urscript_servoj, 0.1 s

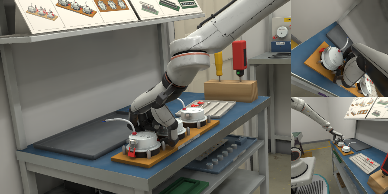R joints -44 -1 124 -66 49 55, 509 262 14, 9 -23 -97, 99 15 6, 17, tips 24 40 155, 24 94 156, 9 62 105, -14 57 94, -31 56 84. Torso joints 288. Base. Camera -223 966 372, 72 -66 -22, -69 -72 -9
servoj([-0.7750, -0.0256, 2.1571, -1.1555, 0.8488, 0.9574])
rq_move(223)
set_thumb([0.024, 0.040, 0.155])
set_index([0.024, 0.094, 0.156])
set_middle([0.009, 0.062, 0.105])
set_ring([-0.014, 0.057, 0.094])
set_little([-0.031, 0.056, 0.084])
set_torso([0.288])
set_base([0.000, 0.000, 0.0000])

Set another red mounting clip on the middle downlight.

servoj([-0.7748, -0.0236, 2.1569, -1.1569, 0.8472, 0.9604])
rq_move(239)
set_thumb([0.025, 0.045, 0.155])
set_index([0.025, 0.089, 0.156])
set_ring([-0.014, 0.057, 0.093])
set_little([-0.030, 0.056, 0.084])
set_base([0.000, 0.000, -0.0002])
